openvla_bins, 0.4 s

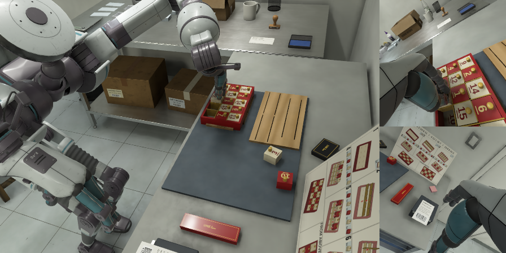R -212 158 590, 8 75 65, 93 18 -33, 119, tips 21 -14 152, 30 130 154, 6 130 155. L 117 -130 1194, 11 76 65, -17 65 -74, 0, tips 21 -47 153, 33 -67 154, 9 -66 154. Base. Camera 765, -9 -76 -65

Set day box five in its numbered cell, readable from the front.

128 128 128 128 128 128 255 128 128 128 128 128 128 128 128 128 129 133 133 128 128 128 0 128 128 128 128 128 128 128 128 128 128 128 128
